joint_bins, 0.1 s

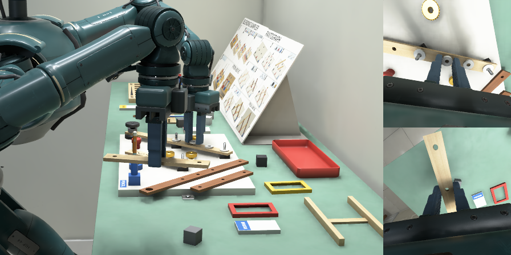R joints 107 91 -82 120 -77 113 -133, 307 -411 139, -1 -1 -100, 25 97 -1, 24. L joints 112 28 -113 106 106 -73 -58, 421 90 32, 0 0 -100, 77 -64 0, 21. Torso joints 244. Base. Camera 260 -1401 442, 10 96 -25, 100 -10 2

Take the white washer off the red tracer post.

128 128 128 128 128 128 128 43 128 128 128 128 128 128 128 37 128 128 128 128
